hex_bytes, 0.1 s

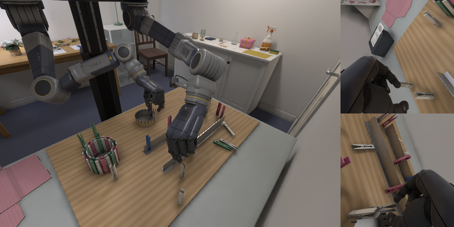R -51 386 527, 0 95 -32, 97 -8 -23, 11, tips 15 29 124, 15 65 125, 7 44 67, -10 40 59, -22 40 54. L 53 344 265, 22 95 -22, 71 0 71, 15, tips 15 -26 124, 15 -68 126, 6 -43 74, -10 -40 66, -22 -39 59. Base. Camera 473, 3 61 79, 100 -4 0

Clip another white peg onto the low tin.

7A87D17958008157D3DD280080080080180E8038017E881E8008008008037EE81C800800800800800800D97800800800800800800800800800800800800800800800800800800
